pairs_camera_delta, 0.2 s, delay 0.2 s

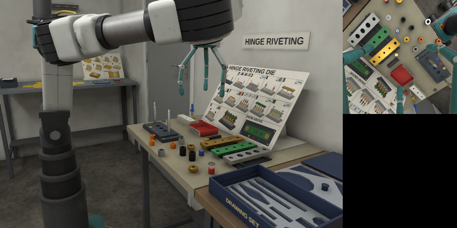R 108 -78 845, -1 97 26, -72 -19 67, 134, tips 0 -73 200, 64 37 200, -64 37 200. Base. Camera 356, 0 -96 -27

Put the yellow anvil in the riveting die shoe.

position x=+13 y=+82 z=+44 rotation rx=+0.3 ry=-20.1 rz=-5.7 grip=-34 thumb thumb_x=+0 thumb_y=+18 thumb_z=+0 index index_x=-16 index_y=-9 index_z=+0 middle middle_x=+16 middle_y=-9 middle_z=+0 | base forward=+0 left=+0 turn_left=+0.0
